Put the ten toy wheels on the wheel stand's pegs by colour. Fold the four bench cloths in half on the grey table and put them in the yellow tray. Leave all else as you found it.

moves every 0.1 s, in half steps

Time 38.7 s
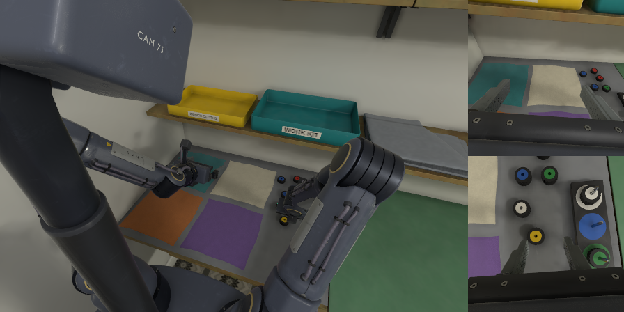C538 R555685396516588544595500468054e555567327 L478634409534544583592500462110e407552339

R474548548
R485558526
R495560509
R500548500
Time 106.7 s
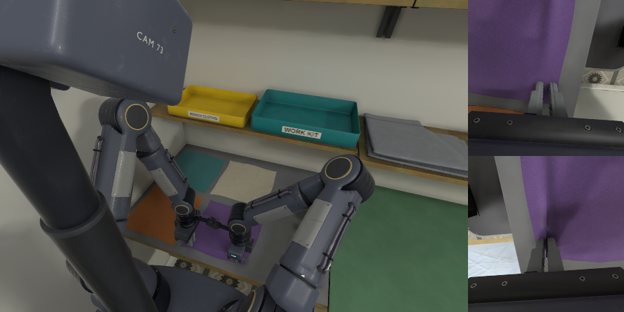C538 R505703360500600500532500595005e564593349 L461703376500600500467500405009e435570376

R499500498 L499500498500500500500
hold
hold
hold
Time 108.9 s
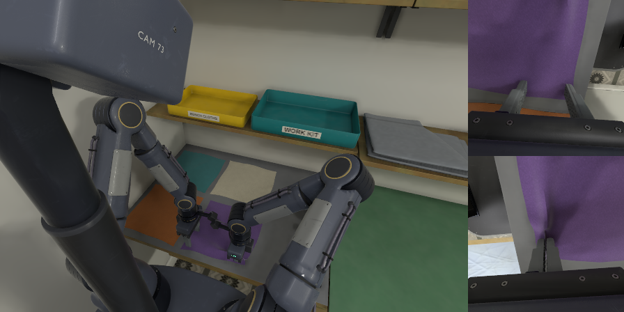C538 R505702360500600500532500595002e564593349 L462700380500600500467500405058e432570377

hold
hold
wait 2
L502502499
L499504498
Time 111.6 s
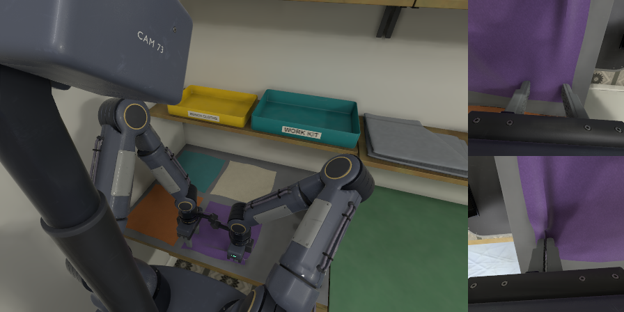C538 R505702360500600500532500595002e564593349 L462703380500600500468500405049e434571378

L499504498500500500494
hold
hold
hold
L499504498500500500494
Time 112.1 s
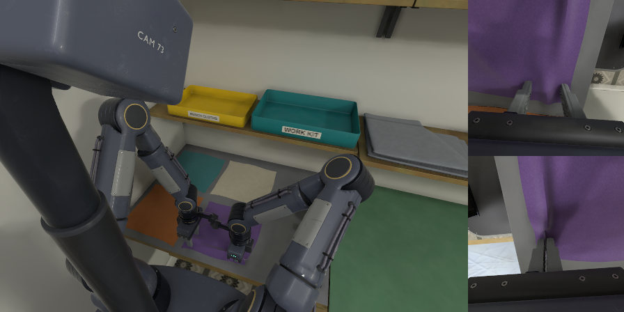C538 R505702360500600500532500595002e564593349 L462703380500600500468500405044e434571378

hold
hold
hold
L499504498499500498494
hold
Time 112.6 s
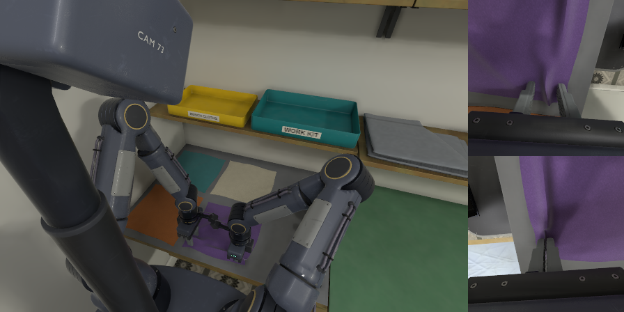C538 R505702360500600500532500595002e564593349 L463703380500600500468500405034e434571378

hold
hold
L499504498500500500494
hold
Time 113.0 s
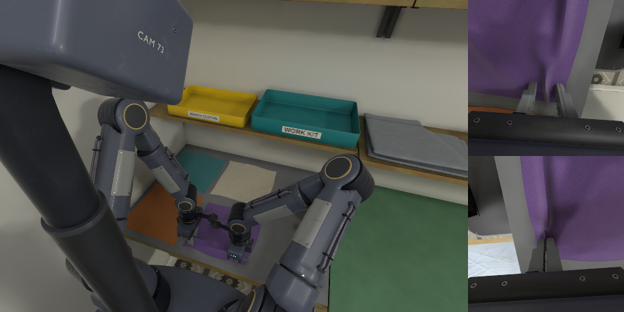C538 R505702360500600500532500595002e564593349 L463703380500600500468500405029e434571378

hold
hold
L497504499500500500495
hold
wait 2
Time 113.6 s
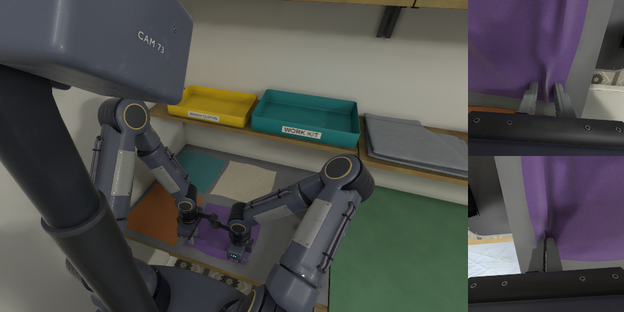C538 R505702360500600500532500595002e564593349 L463703380500600500468500405025e434571378

L499504498500500500493
hold
hold
hold
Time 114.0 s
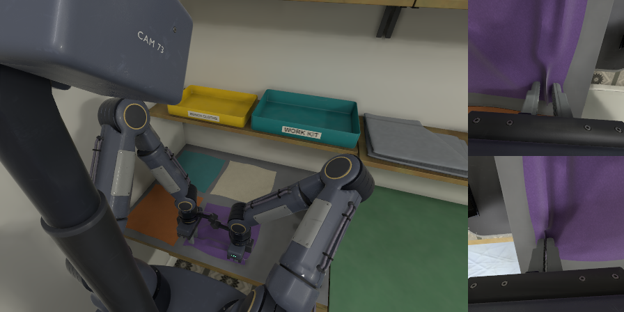C538 R505702360500600500532500595002e564593349 L463703380500600500468500405019e434571378

L497506499500500500495
hold
L497504499
hold
L499504498500500500495
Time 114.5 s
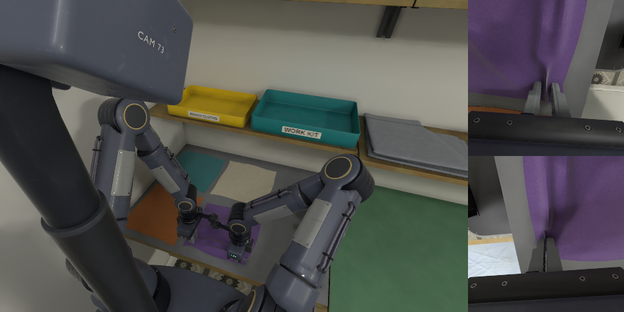C538 R505702360500600500532500595002e564593349 L463703380500600500468500405011e434571378

hold
hold
hold
L497504499500500500496
hold
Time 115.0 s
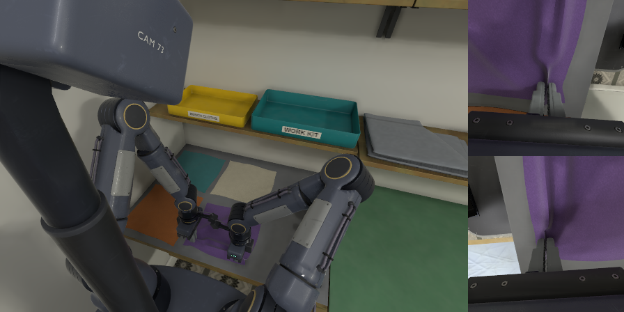C538 R505702360500600500532500595002e564593349 L463703380500600500468500405005e434571378

hold
L497504499500500500503
L497504499500500500495
hold
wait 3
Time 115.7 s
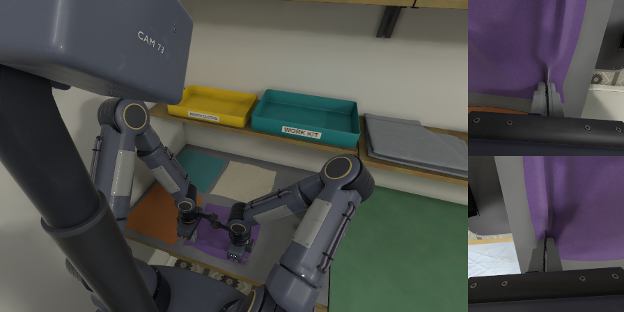C538 R505702360500600500532500595002e564593349 L463703380500600500468500405003e433571378

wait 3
R500496500 L500502500
R501492502 L501498502
R502484506 L500490504
R504478509 L500484506
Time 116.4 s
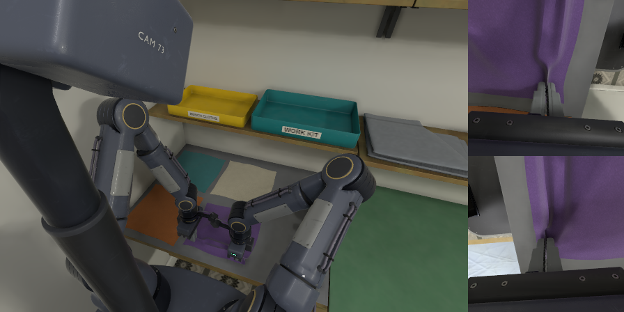C538 R505701361500600500532500595002e564592347 L463702380500600500468500405003e432571378

R505474511 L503478507502500499500
R505472513 L504476509
R506470515 L505476513
R508472518498500501500 L506478515499500503500
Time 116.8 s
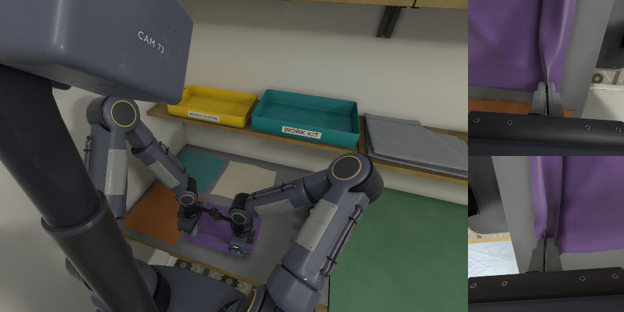C538 R507695364500600500532500595002e565588344 L464697383500600500468500405003e428569376

R508476520494500502500 L504480516495500504500
R508480520490500502500 L504482516491500504500
R507482523490500502500 L507484517490500502500
R508484525491500504500 L507486517490500502500
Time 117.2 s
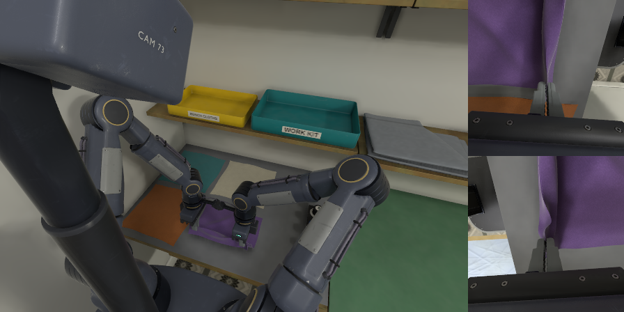C538 R508690369498600494532506595002e567589342 L465693387498600495468495406003e424570377

R508484525489500505500 L508488518489500505500
R507484523489500505500 L506488519489500505500
R507486521490500502500 L505488517490500502500
R508488518492500501500 L505488511492500501500
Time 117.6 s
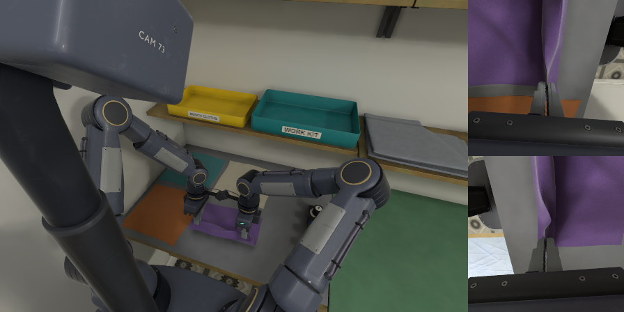C538 R510687374495599487532514594002e569591343 L466691391496599487468486406003e422573380

R504492514494500502500 L503492507494500502500
R503494507 L502496506496500502500
R502496504498500501500 L502498504
Re503510503
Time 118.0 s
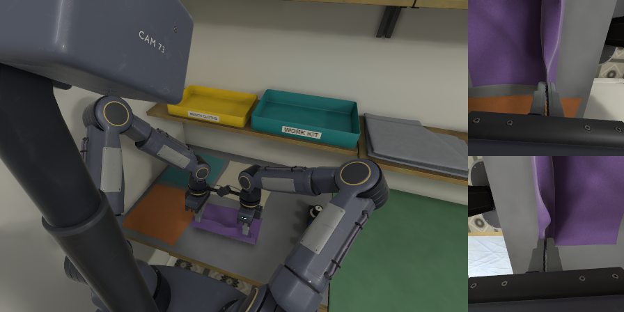C538 R511686377494598484532517593002e569592343 L467690392495599484468483407003e421574381

hold
hold
hold
R500502500 L500500500498500501500
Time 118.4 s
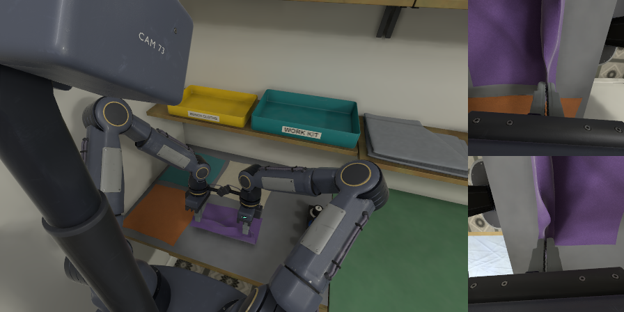C538 R511686377494598483532518593002e570593343 L467690392495599484468483407003e421574381

R502504506498500501500 L502502504
R505506511496500502500 L504504509496500502500
R507508517496500502500 L505504513494500502500
R509510522494500502500 L507506517494500502500
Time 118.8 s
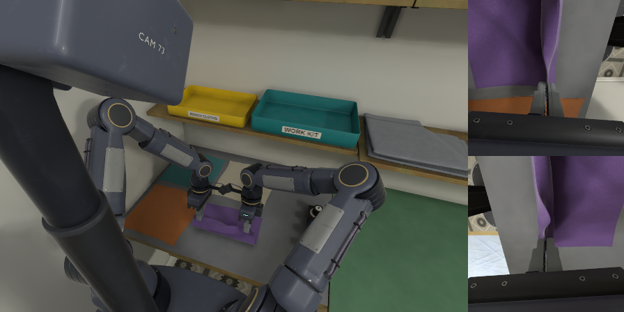C538 R512688380493598481531520593002e570595345 L468691395493598481468480407003e422576383

R510512524494502500500 L508508518494500502500
R510512524494500500500 L508510518493500503500
R510512524494500502500 L508510518493500503500
R510514524494500502500 L506510519493500503500
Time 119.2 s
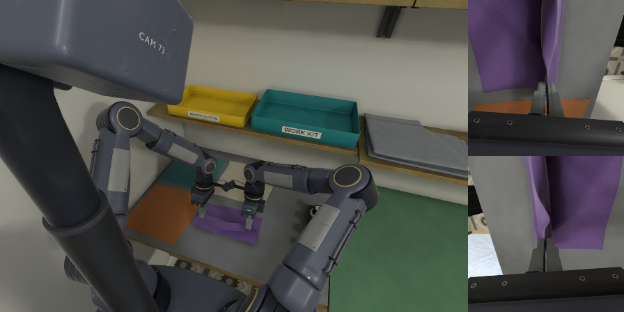C538 R515691386492597476531525592002e569600348 L470693399491597476469474409003e425581388

R510516524494500502500 L508510518493500503500
R507518523493500503500 L508512518493500503500
R507518521492500501500 L507514517493500503500
R508520518492500501500 L504514516493500503500
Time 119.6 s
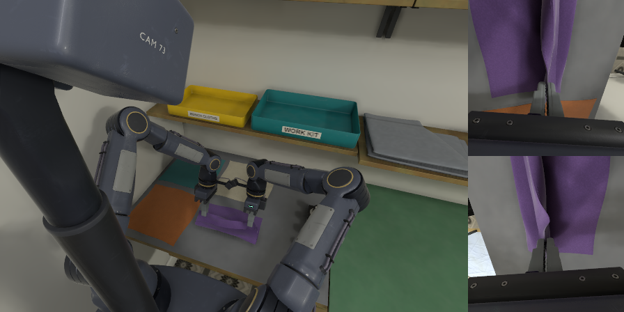C538 R516695391490595470531531590002e568606352 L471696403489595470469468410003e427586392

R508520518493500503500 L504516516493500503500
R507520517493500503500 L505514513494500502500
R505516513494500502500 L505512511494500502500
R504512509496500502500 L503508507
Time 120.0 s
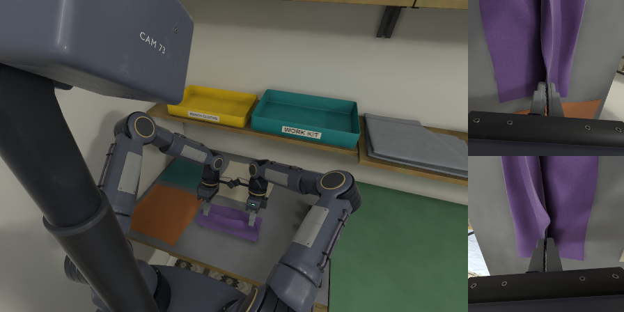C538 R518699394488593466530536588002e566612356 L473699407487593465470463412003e430592395

R503506507 L502504504498498501500
R501502502 L501502502
L500500500
R499500498
hold
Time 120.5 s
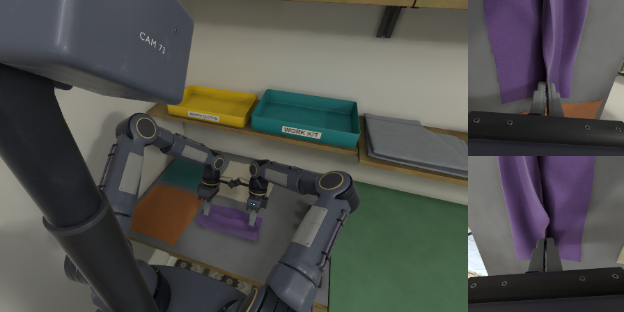C538 R518700395488593465530537588002e566613356 L473699407487593465471463412003e430593395

R499498498498500501540 L499498498500500500540
R500498500498500501540 L500498500499500498540
R501498502500500500540 L501498502499500498540
R502496504500500500540 L502496504500502500540
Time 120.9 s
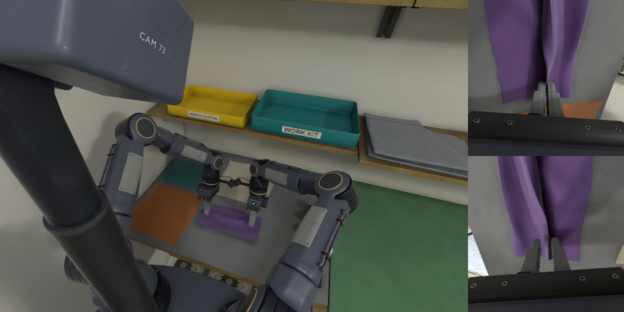C538 R518699396488593465530538588024e566613357 L473699407488593465470463412003e430594396

R502496506 L502496506500502500540
R501496508 L503494507500500500540
R502494510 L501494508500500500539
R503494507e498510505 L503494507
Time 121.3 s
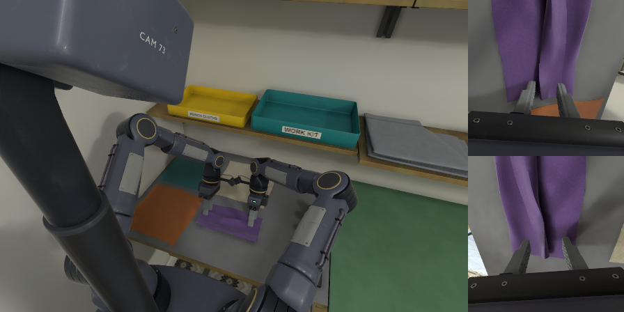C538 R519699397488593464530538588049e565614357 L473698409488593465470462412040e431594396

R503494507 L503496507
R502496506 L502496506
hold
R500498500 L500498500499500498500
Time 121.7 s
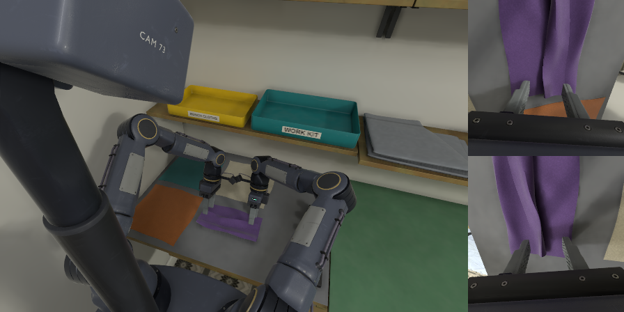C538 R519698399487593464530538588049e565615358 L474698411488593465470463412050e431594396

hold
hold
hold
hold
R499500498504500498500 L498500496504500500500
